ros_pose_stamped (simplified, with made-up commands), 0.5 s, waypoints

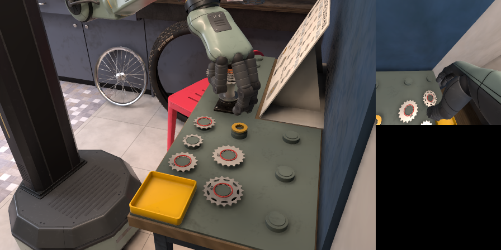R 793 -125 194, 3 -2 -100, 84 -55 3, 74, tips 20 10 149, 30 104 150, 8 103 150, -14 49 79. Camera 1033 -659 530, -44 69 -57, 85 52 -3
pose: {position: {x: 0.7926, y: -0.1254, z: 0.1941}, orientation: {x: 0.879, y: 0.477, z: 0.008, w: 0.014}}
gripper: {position: 0.0737}
thumb: {thumb_x: 0.0196, thumb_y: 0.0103, thumb_z: 0.1487}
index: {index_x: 0.0304, index_y: 0.1035, index_z: 0.1501}
middle: {middle_x: 0.0083, middle_y: 0.1025, middle_z: 0.1499}
ring: {ring_x: -0.0136, ring_y: 0.0486, ring_z: 0.0795}

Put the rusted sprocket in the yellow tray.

pose: {position: {x: 0.7171, y: 0.0528, z: 0.1931}, orientation: {x: 0.878, y: 0.479, z: -0.007, w: 0.006}}
gripper: {position: 0.0705}
thumb: {thumb_x: 0.0196, thumb_y: 0.0114, thumb_z: 0.1489}
index: {index_x: 0.0307, index_y: 0.1020, index_z: 0.1501}
middle: {middle_x: 0.0083, middle_y: 0.1013, middle_z: 0.1499}
ring: {ring_x: -0.0136, ring_y: 0.0486, ring_z: 0.0796}
